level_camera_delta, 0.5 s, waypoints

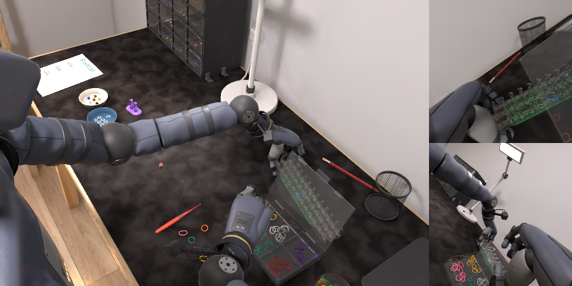R 109 723 541, 30 77 56, 21 -62 75, 18, tips 17 24 107, 17 70 108, 7 43 75, -10 40 66, -21 39 59. L 234 831 779, 15 97 -20, -93 7 -35, 33, tips 15 -14 124, 16 -80 125, 6 -43 75, -10 -40 66, -21 -39 59. Camera 850, 3 69 72, 100 -5 0

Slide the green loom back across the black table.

R500500500500500500501t500500500i500500500m500500499r500500500l501500499 L500494500500500500506t500504500i500497500m500500500r500500500l500500500
